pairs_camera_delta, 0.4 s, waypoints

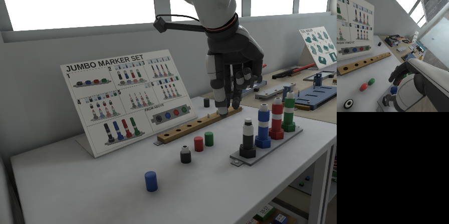R 147 -18 570, 12 94 31, 51 -33 79, 42, tips 21 35 176, 34 98 178, 9 98 178, -14 57 94, -31 55 84. Base. Camera 1167, -10 -94 -32

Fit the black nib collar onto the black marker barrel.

position x=-56 y=+34 z=+0 rotation rx=-3.6 ry=-31.1 rz=-9.4 grip=+1 thumb thumb_x=+0 thumb_y=+0 thumb_z=+0 index index_x=+0 index_y=+1 index_z=+0 ring ring_x=+0 ring_y=+0 ring_z=+0 little little_x=+1 little_y=+0 little_z=+0 | base forward=+0 left=+0 turn_left=+0.0
